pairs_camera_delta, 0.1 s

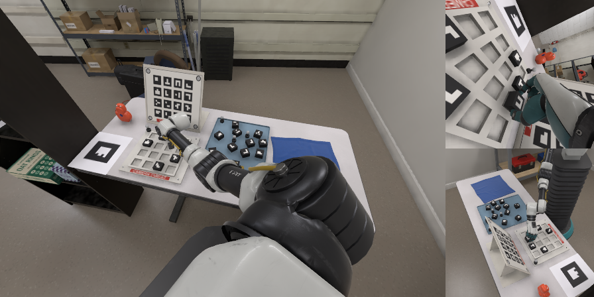R -265 -64 921, 9 26 96, -97 -19 14, 22, tips 15 21 124, 16 70 125, 7 45 63, -10 43 56, -22 42 51. Base. Head -50 51. Camera 732, 0 -62 -78

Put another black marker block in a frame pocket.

position x=+0 y=+1 z=+2 grip=-15 thumb thumb_x=+2 thumb_y=+18 thumb_z=-4 index index_x=+2 index_y=-17 index_z=-5 middle middle_x=+0 middle_y=+0 middle_z=+0 ring ring_x=+0 ring_y=+0 ring_z=+0 little little_x=+0 little_y=+0 little_z=+0 | base forward=+0 left=+0 turn_left=+0.0
